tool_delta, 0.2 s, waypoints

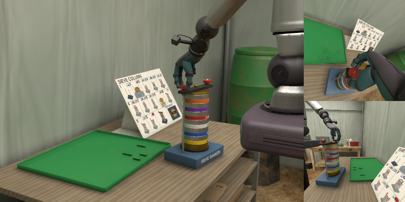R 115 248 1310, 0 100 -1, -44 1 90, 36, tips 15 22 124, 24 72 125, 6 73 125, -10 40 65, -21 39 59. Base. Camera 551, 0 23 97, 100 0 0

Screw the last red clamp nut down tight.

R499502499499499477501t500500500i500500500m500500500r500501500l500500500 B500500500
